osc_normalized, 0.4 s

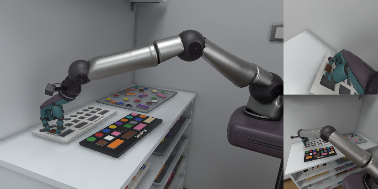R 657 477 28, 0 0 -100, 99 14 0, 19, tips 16 24 124, 15 71 125, 6 45 63, -10 43 56, -22 42 51. Base. Camera 36 931 362, 50 -83 -27, -85 -53 5

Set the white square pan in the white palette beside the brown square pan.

[-0.050, -0.307, 0.135, -0.001, 0.000, 0.031, 0.53, -0.002, -0.029, 0.000, 0.000, 0.017, 0.005, 0.000, -0.009, 0.055, 0.003, -0.008, 0.035, -0.002, -0.014, 0.027, 0.000, 0.000, 0.000]
